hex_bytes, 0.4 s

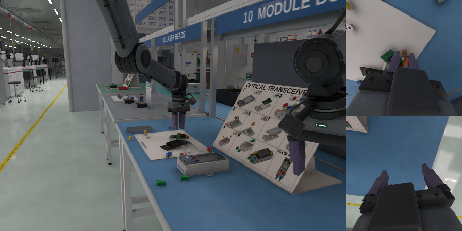R 275 195 413, 23 97 13, 62 -4 -78, 94. L 25 299 1146, 0 100 0, 85 1 53, 26. Base. Camera 341, 0 21 98, 100 0 0

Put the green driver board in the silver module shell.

80080080080080080000081F8098628067FC894B91800800800
